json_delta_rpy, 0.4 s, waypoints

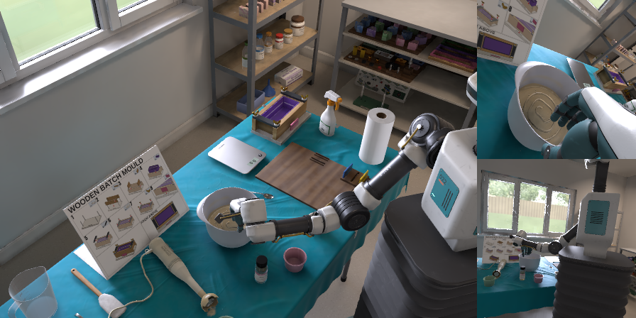R 548 -326 176, 0 -7 -100, 4 -100 7, 34, tips 15 22 125, 21 71 125, 4 72 126, -13 72 122, -28 74 109. Base. Camera 808 707 1434, -18 -72 -67, -97 25 0

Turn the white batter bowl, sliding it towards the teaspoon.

{"arm": {"position": {"x": -1.3, "y": 0.5, "z": -4.5}, "index": {"index_x": 0.0, "index_y": 0.4, "index_z": 0.0}, "middle": {"middle_x": 0.2, "middle_y": -0.2, "middle_z": -0.4}, "ring": {"ring_x": 0.0, "ring_y": -0.1, "ring_z": 0.0}}, "base": {"forward": 0.1, "left": 0.0, "turn_left": 0.0}}
